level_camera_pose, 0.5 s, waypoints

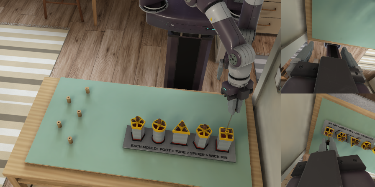R 332 903 697, 8 98 -19, -93 0 -37, 12. L 381 979 927, 0 100 0, -99 0 15, 94. Base. Camera 2018, 0 76 65, 100 0 0
R583726424508598481407500463012 L595745482500600500401500515094 B500500500

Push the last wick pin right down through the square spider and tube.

R584742423508598481407500463000
